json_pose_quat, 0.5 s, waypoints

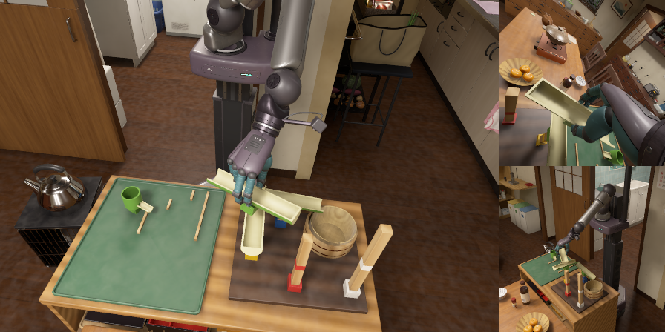R 602 189 306, 11 -1 -99, 92 -38 11, 38, tips 16 19 124, 23 73 125, 6 73 125, -10 42 56, -22 41 51. Base. Camera 1071 245 853, -71 -10 -70, -18 98 4
{"arm": {"position": [0.602, 0.189, 0.306], "rotation": [0.036, 0.830, 0.555, 0.042], "gripper": 0.038, "thumb": [0.016, 0.019, 0.124], "index": [0.023, 0.073, 0.125], "middle": [0.006, 0.073, 0.125], "ring": [-0.010, 0.042, 0.056], "little": [-0.022, 0.041, 0.051]}, "base": [0.000, 0.000, 0.000]}

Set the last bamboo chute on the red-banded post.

{"arm": {"position": [0.638, 0.327, 0.331], "rotation": [0.081, 0.668, 0.738, 0.050], "gripper": 0.023, "thumb": [0.018, 0.051, 0.115], "index": [0.022, 0.056, 0.121], "middle": [0.005, 0.058, 0.120], "little": [-0.021, 0.041, 0.052]}}
